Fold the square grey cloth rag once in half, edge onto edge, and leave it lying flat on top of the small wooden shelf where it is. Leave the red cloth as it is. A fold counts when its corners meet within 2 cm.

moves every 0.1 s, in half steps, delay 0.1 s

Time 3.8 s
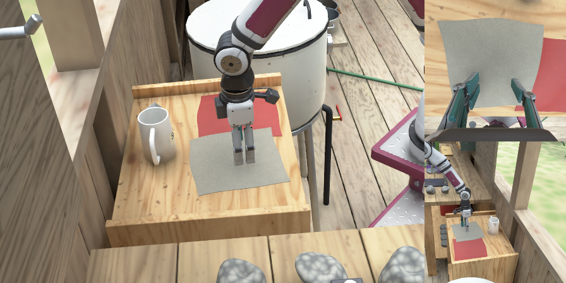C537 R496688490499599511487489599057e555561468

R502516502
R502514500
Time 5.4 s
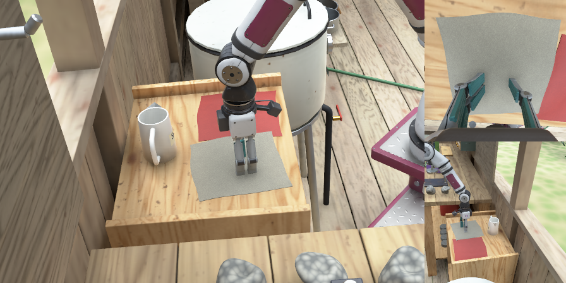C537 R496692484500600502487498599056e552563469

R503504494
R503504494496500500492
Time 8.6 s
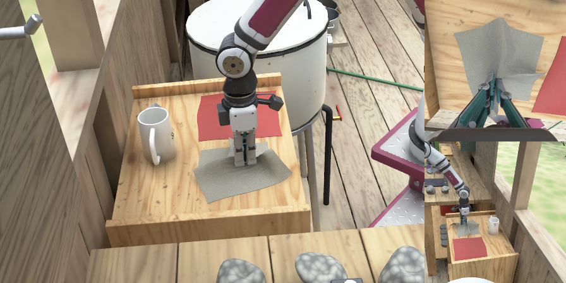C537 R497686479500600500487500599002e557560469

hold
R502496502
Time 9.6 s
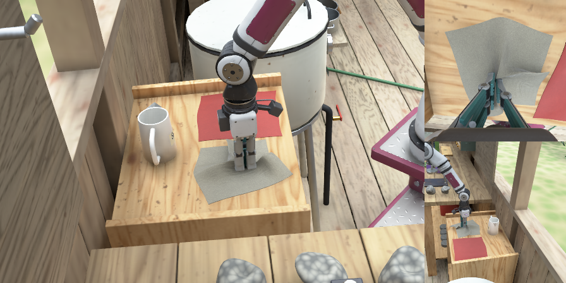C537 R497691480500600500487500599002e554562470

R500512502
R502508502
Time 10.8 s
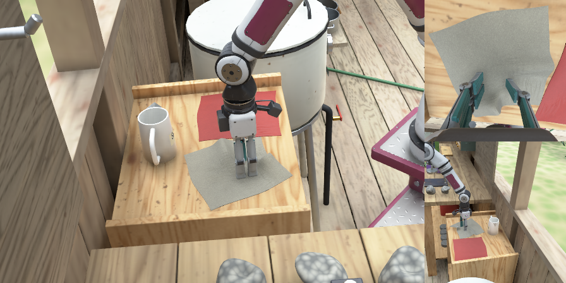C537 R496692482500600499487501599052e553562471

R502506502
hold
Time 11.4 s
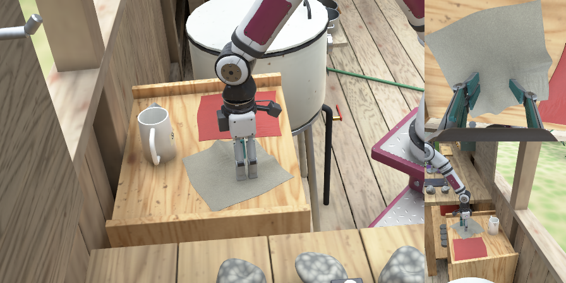C537 R496692482500600499489501599064e552563471

R502504498502528498500
R500504498502528498500
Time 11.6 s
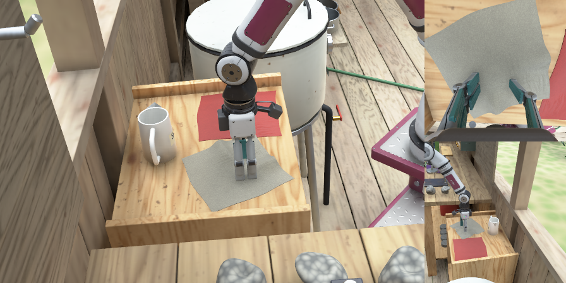C537 R497692482500600499498501600064e552563470

R502504498502528500497
R502502498502528500509
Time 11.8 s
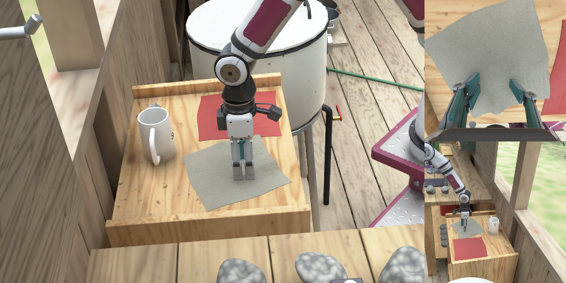C537 R496692482500600499508501600064e552563469

R502490500500518500490
R502474500500506500521
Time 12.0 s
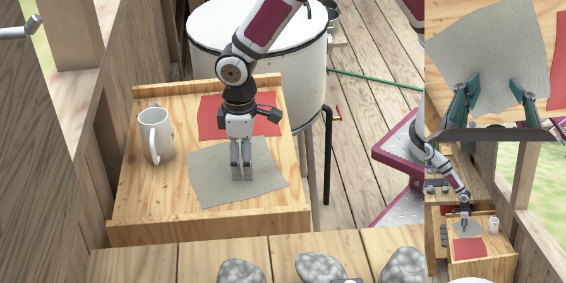C537 R496692482500600500517500599063e552563468

R504454502502492500500
R504444500502480500540
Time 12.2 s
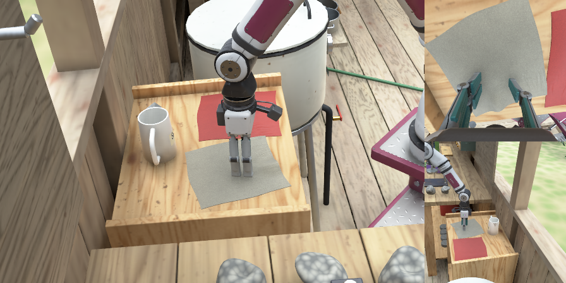C537 R496690482500600499518501598055e554562468

R506438503500472500539
R506432503500466500525
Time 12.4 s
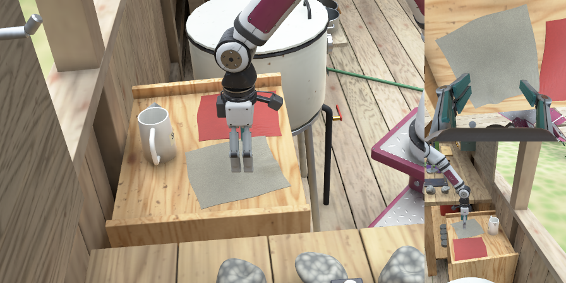C537 R497683482500600500508500600102e558560468

R504440502500470500500
R504454500500476500500
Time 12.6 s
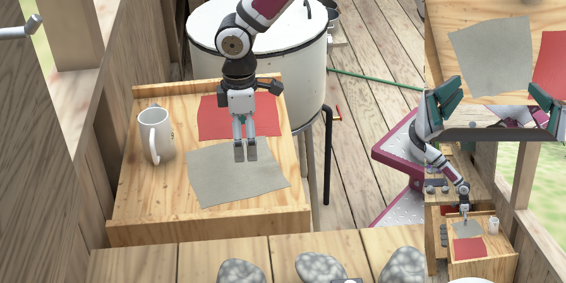C537 R497676482500600500495500600120e563557470

R504476500500486500500
R502490500
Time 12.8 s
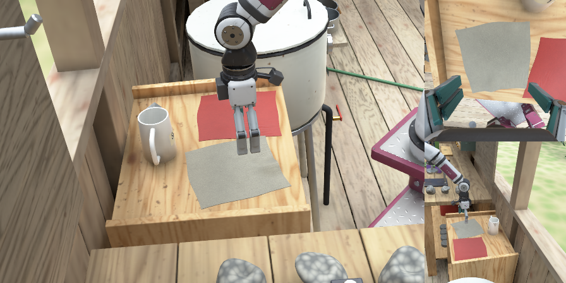C537 R498672482500600500488500599120e566555472

hold
hold
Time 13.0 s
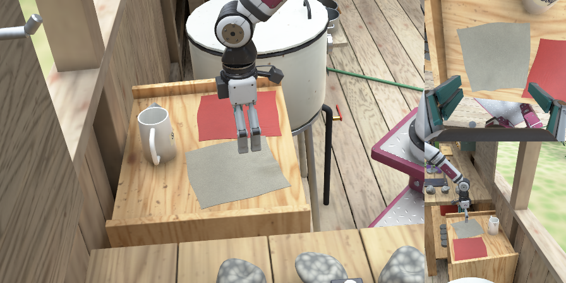C537 R498672482500600500487500599120e566555472

R494530503500496500460
R485564507500490500460
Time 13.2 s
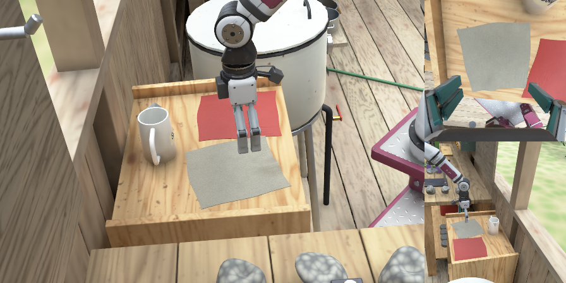C537 R497672482499600500486500599120e566555472

R485580507500486500460
R492572505500486500460
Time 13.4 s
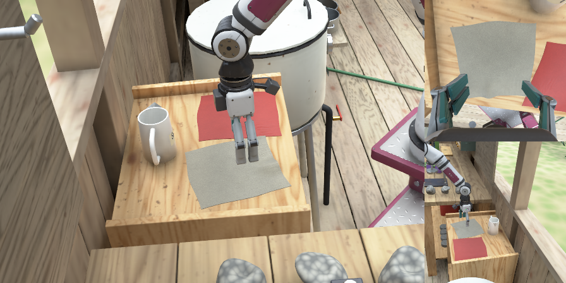C537 R495681483500600500482500598090e561558471

R498552502500492500480
R502530500
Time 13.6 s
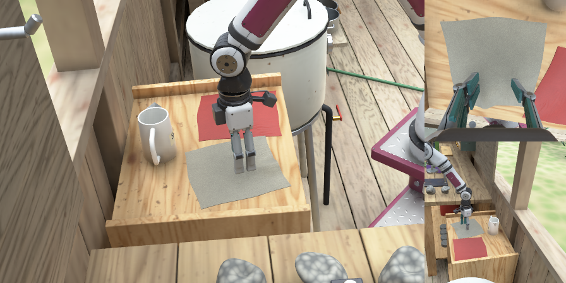C537 R495689483501600500477500597058e554561471

R502516500
R502512500
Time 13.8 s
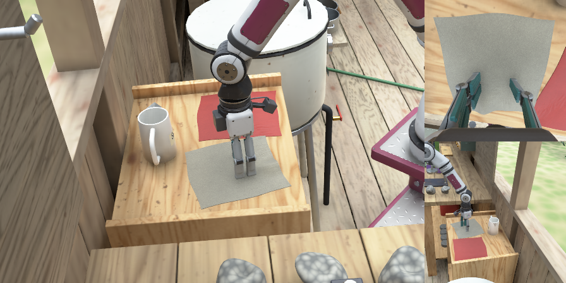C537 R495692483501600500477500597058e552563471

hold
R500510500
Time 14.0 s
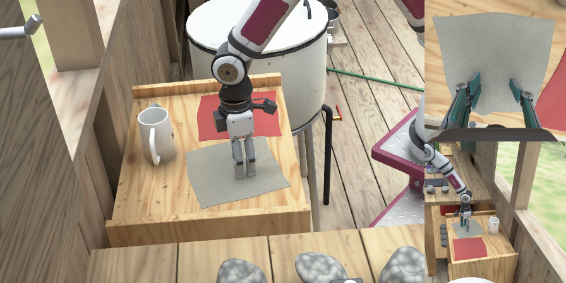C537 R495692483500600500477500597059e551563471

R500510500500500500497
R502508500500500500509
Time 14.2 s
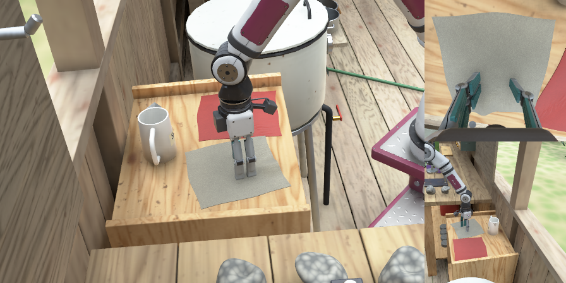C537 R495692483500600500477500597059e551563471

hold
R502510500
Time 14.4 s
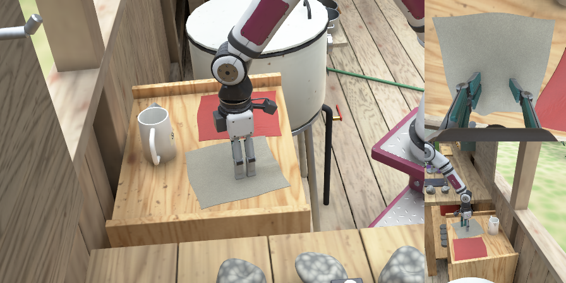C537 R495692483500600500477500597058e551563471

hold
hold
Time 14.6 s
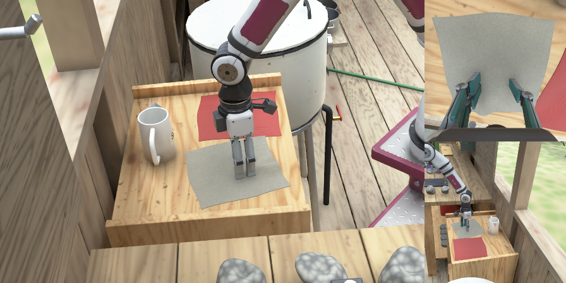C537 R495692483500600500477500597058e551563471

R502506498500500500495
R502504496500500500491
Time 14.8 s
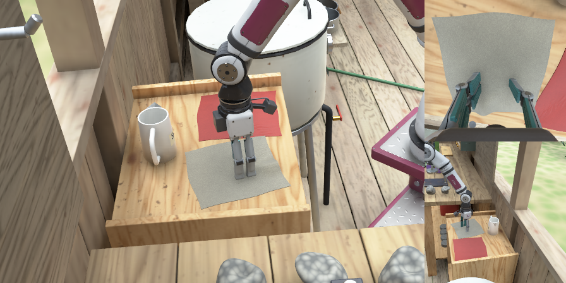C537 R495692483500600500477500597058e551563471

hold
R504506496500500500497
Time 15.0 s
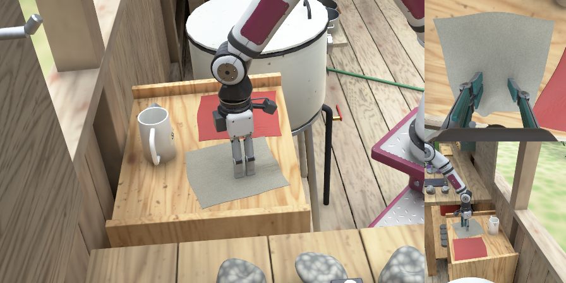C537 R494692483500600500477500597050e551563471

hold
R504506496498500500494
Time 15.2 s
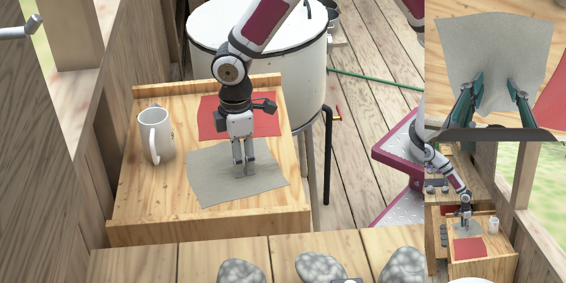C537 R495692483500600501477499597048e552563471

R504504494
R504506494500500500492
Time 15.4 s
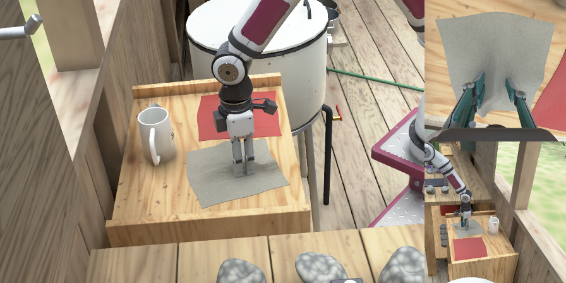C537 R495692482500600500477500597042e552563471

hold
R504506496498500500492
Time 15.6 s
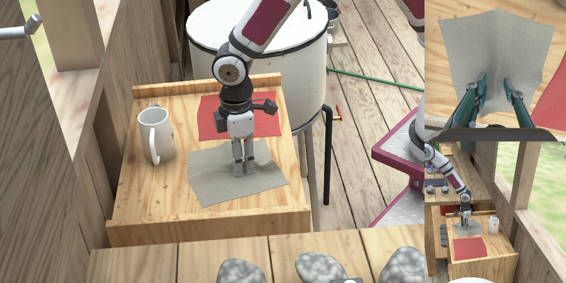C537 R495692482500600500477499597034e552563471

hold
R504506496500500498490
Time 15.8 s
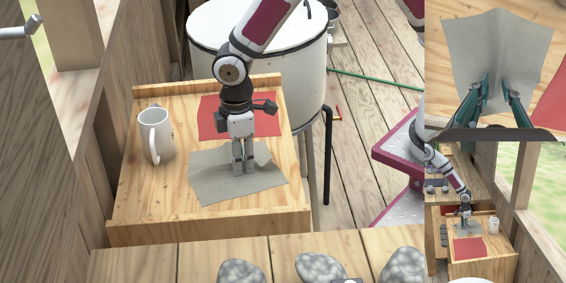C537 R495692482499600500477500597027e552563471

hold
R502506496500500500491
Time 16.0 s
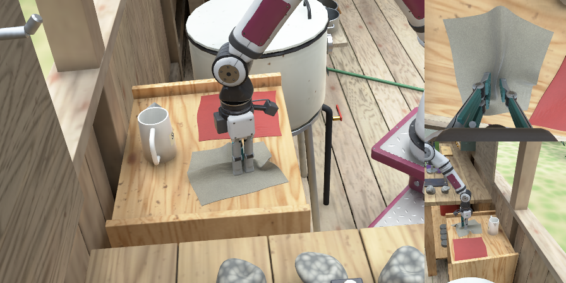C537 R495692481500600500477500597017e552563470

R502506496
R504506496498500500495
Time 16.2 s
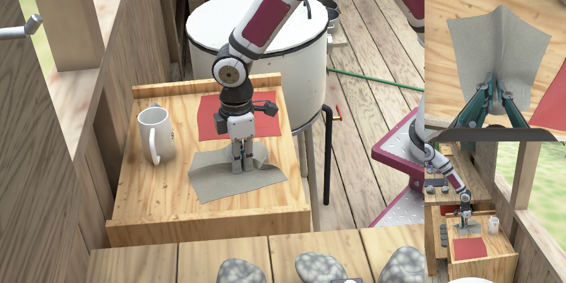C537 R495692481500600500477500597007e552563470

R504506496
R504506496
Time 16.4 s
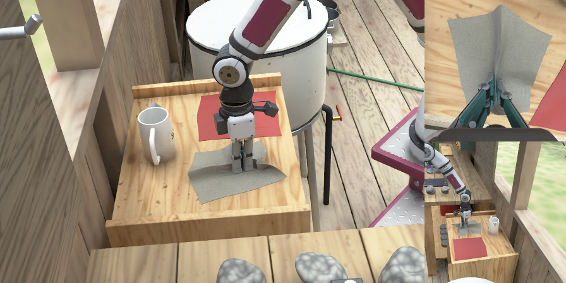C537 R495692481500600500477500597002e552563470

hold
R504504494
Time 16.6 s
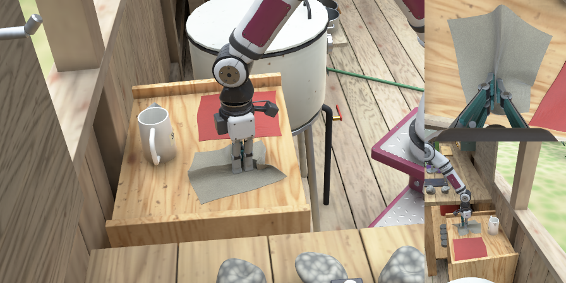C537 R495692481500600500477500597002e552563470

R504496494
R504482494
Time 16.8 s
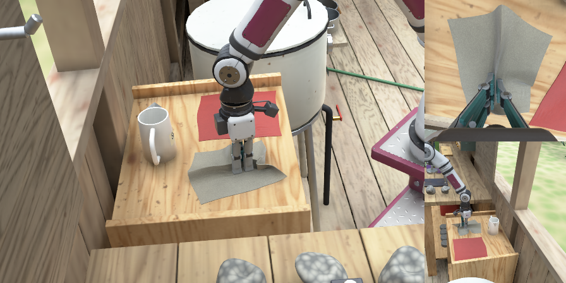C537 R495692480500600500477500597002e552563470

R503468494500500500500
R503462494
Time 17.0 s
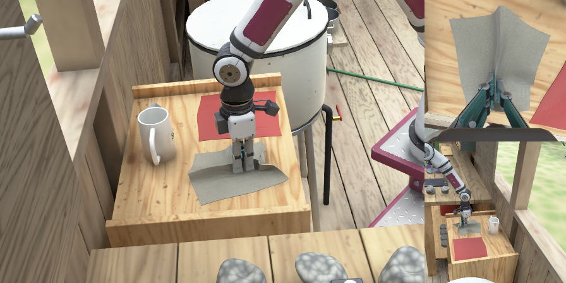C537 R495690480500600500477500597002e553562470

R502472498
R502488500
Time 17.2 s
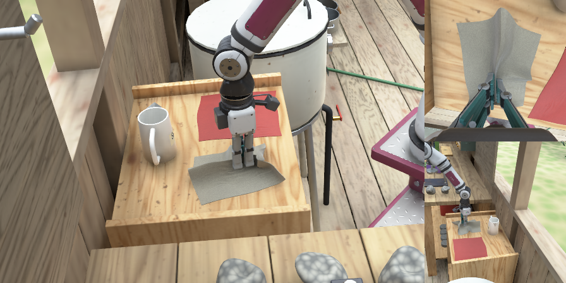C537 R496687479500600500477500597002e555561470

hold
hold
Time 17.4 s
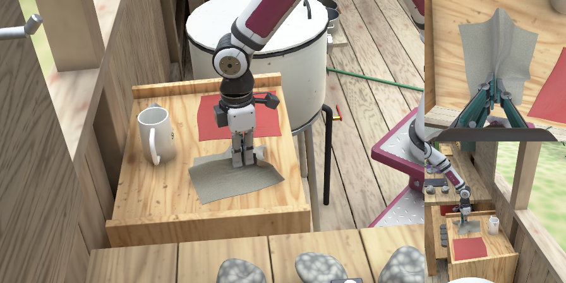C537 R496686479500600500477500597002e556560470

hold
R500508502
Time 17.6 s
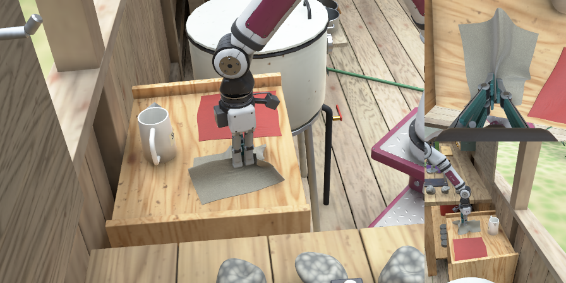C537 R496686479500600500477500597002e556560470

R500520504
R499524506
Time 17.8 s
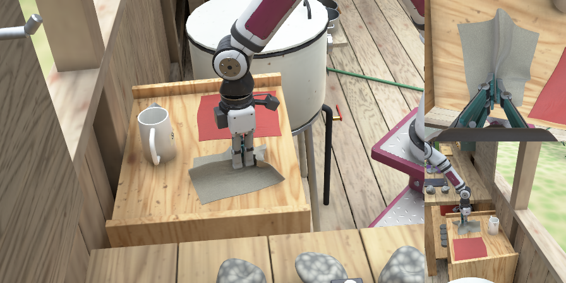C537 R495688479500600500477500597002e555561470

R501520506
R502516504
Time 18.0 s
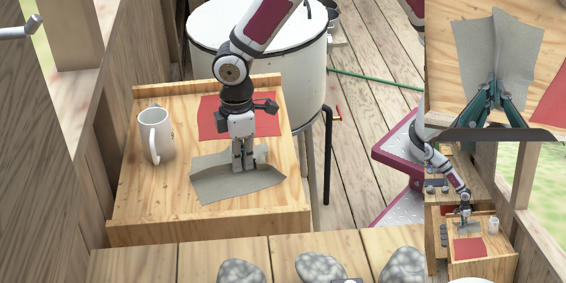C537 R495690480500600500477500597002e553562470

R502510502
R502506502
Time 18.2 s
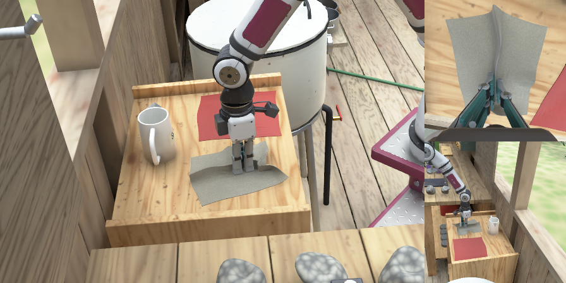C537 R495692480500600500477500597002e552563470

R500506502500500500512
hold
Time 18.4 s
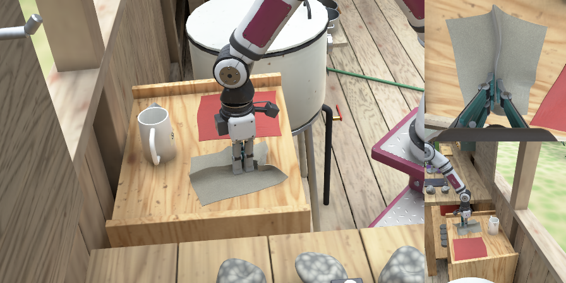C537 R495692480500600500477500597003e552563470

R502504504500500500521
hold
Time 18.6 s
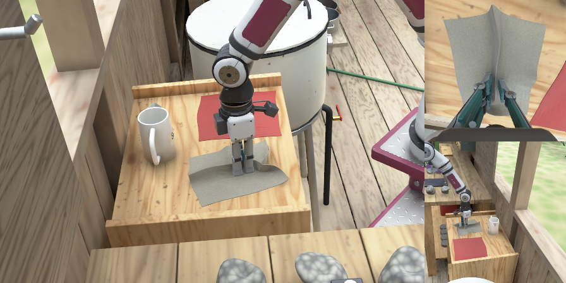C537 R495692480500600500477500597016e552563470

R504504502500500500515
hold
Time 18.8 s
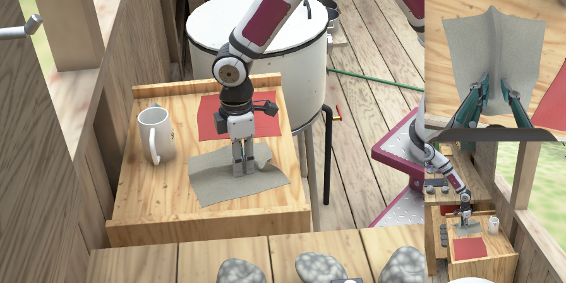C537 R495692481500600500477500597025e552563470

R502506502500500500514
R502506504
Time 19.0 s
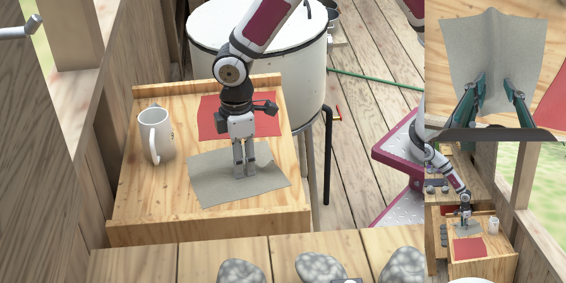C537 R495692481500600500477500597040e552563471

R502506504500500500512
hold
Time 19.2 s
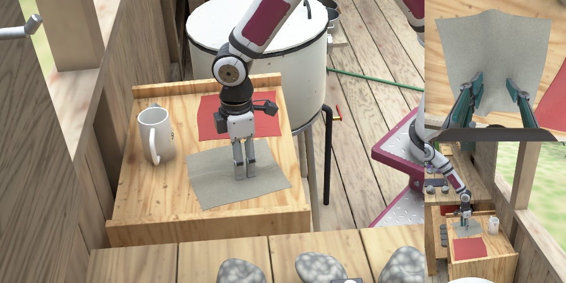C537 R495692481500600500477500597052e552563471

R502504502
R502504502
